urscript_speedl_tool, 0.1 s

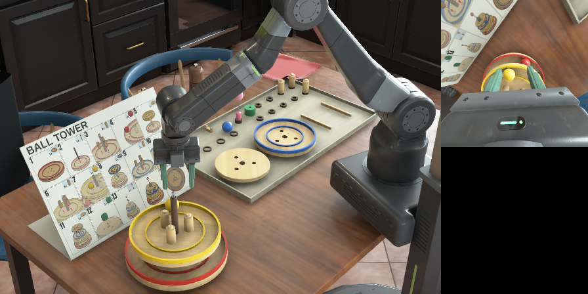R -112 1010 1384, 0 100 0, 100 0 9, 54. Base. Camera 1152, 0 55 84, 100 1 0

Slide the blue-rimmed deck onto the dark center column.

speedl(in_tool([0.198, 0.125, 0.030, -0.04, -0.01, 0.18]), a=5)
rq_move(129)
set_base([0.000, 0.000, 0.00])
